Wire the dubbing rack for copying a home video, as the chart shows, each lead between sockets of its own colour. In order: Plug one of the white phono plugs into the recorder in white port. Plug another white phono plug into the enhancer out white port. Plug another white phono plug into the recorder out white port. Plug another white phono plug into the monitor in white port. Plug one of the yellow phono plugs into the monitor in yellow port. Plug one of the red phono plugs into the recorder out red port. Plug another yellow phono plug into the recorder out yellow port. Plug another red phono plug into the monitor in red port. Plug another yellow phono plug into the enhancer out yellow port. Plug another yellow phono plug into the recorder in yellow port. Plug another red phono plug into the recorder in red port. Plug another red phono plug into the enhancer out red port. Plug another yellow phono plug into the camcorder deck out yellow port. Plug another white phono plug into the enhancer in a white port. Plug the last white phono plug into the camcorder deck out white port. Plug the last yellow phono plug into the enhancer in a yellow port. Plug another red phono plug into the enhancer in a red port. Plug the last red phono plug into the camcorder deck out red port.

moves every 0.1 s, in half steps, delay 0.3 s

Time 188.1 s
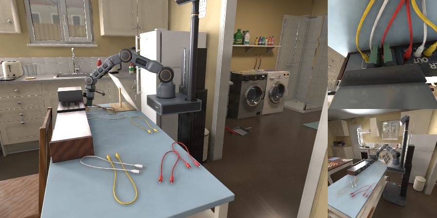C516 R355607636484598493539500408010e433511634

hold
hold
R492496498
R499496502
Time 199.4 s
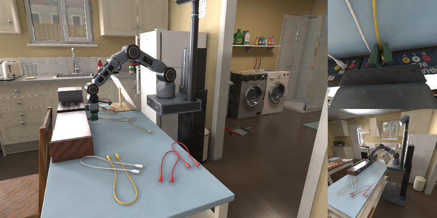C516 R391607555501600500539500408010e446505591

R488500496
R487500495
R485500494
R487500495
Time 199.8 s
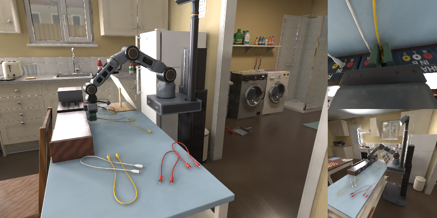C516 R390607555502600500539500408010e445506591

R483500493
R481500492
R483500493
R487500495
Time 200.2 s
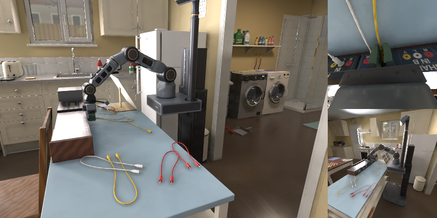C516 R388607554502600501539500408010e444508591

hold
hold
R496500500
R502500501
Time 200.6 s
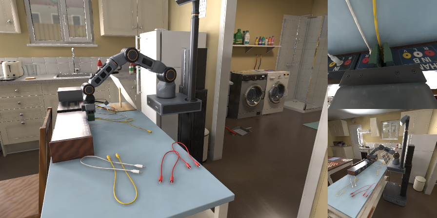C516 R387607554502600501539500408010e444509591

R504500502
hold
hold
R500500500
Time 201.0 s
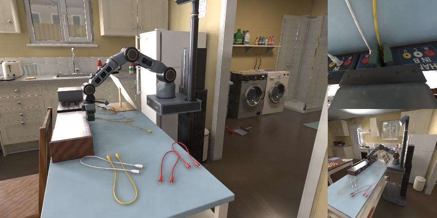C516 R387607554501600500539500408010e445508591

hold
hold
hold
R502500501500500500510
R502500501500500500506
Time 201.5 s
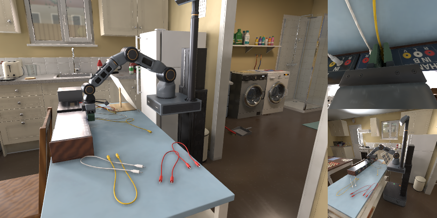C516 R387607554501600500539500408010e445508591

hold
hold
hold
hold
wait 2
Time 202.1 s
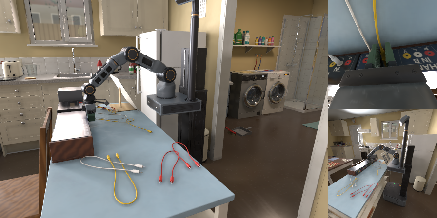C516 R388607554501600500539500408016e445508591

R504474502
R515452501500496500505
R548458491500476500500
R581482479500454500500
R603496468500440500500
R612500468500434500500
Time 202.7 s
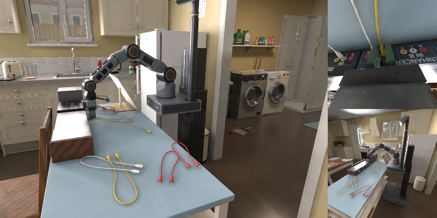C516 R392600554501600500546500411020e449501592

R614502468500432500500
R614500468500432500500
R614500468500432500500
R614502468500432500500
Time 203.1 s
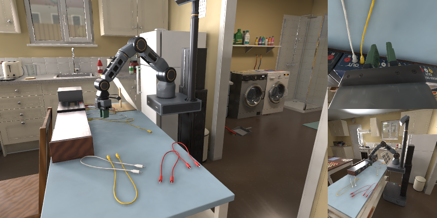C516 R416600547500600500582500443021e460491588

R615502466500432500500
R614502468501432498500
R614502468499432497500
R613500467499432497500
